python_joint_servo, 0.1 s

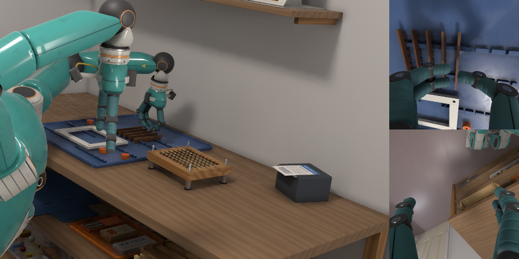R joints 67 143 2 108 -31 109 122, 292 -329 270, 0 0 -100, 0 100 0, 126, tips 0 -75 146, 12 74 147, -12 74 147. L joints 118 98 -77 85 -83 103 -46, 504 502 51, -8 14 -99, 49 -85 -16, 9, tips 0 14 129, 12 -13 131, -12 -13 131. Torso joints 306. Base. Camera 177 -1576 637, 22 94 -26, 97 -20 11
right.servo_j([1.171, 2.490, 0.036, 1.881, -0.548, 1.896, 2.124])
right.gripper.move(0.126)
right.move_thumb(0.000, -0.075, 0.146)
right.move_index(0.012, 0.074, 0.147)
right.move_middle(-0.012, 0.074, 0.147)
left.servo_j([2.066, 1.709, -1.347, 1.487, -1.457, 1.797, -0.796])
left.gripper.move(0.009)
left.move_thumb(0.000, 0.014, 0.129)
left.move_index(0.012, -0.013, 0.131)
left.move_middle(-0.012, -0.013, 0.131)
torso.move(0.306)
base.move(0.000, 0.000, 0.000)

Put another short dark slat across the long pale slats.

left.servo_j([2.058, 1.710, -1.349, 1.492, -1.457, 1.786, -0.793])
